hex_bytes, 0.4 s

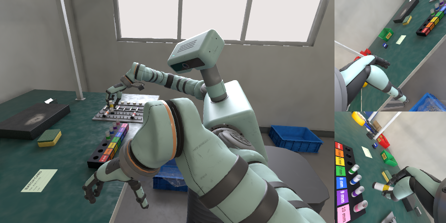R -257 352 777, -27 96 -9, -82 -28 -50, 5, tips 13 26 104, 14 50 105, 6 38 53. L -87 301 235, 0 100 0, 98 0 -20, 81, tips 13 10 103, 18 -89 104, 3 -90 105. Base. Camera 494, 1 44 90, 100 -1 0

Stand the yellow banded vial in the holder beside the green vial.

B38A037A67BD3F1391FFF800800800800800800800800800800800800800800800000800800800800800800800800800800800800
